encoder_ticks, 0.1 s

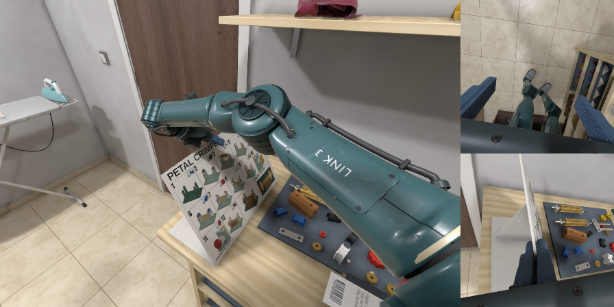R joints 97 -5 -129 37 -98 99 81, 628 -194 250, 11 -78 -61, -71 -49 50, 3. L joints 103 76 -88 121 -80 101 -105, 360 329 298, 0 0 -100, 49 -87 0, 110. Torso joints 500. Base. Head -21 36. Camera 111 -32 594, 76 -29 -58, -36 -93 0
3156,1987,580,2474,928,3179,2964,3,3219,2917,1048,3425,1140,3195,852,110,500,0,0,2048,1808,2453

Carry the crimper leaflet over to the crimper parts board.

3155,1987,581,2474,928,3179,2964,43,3219,2918,1048,3426,1140,3195,852,110,500,0,0,2048,1808,2453
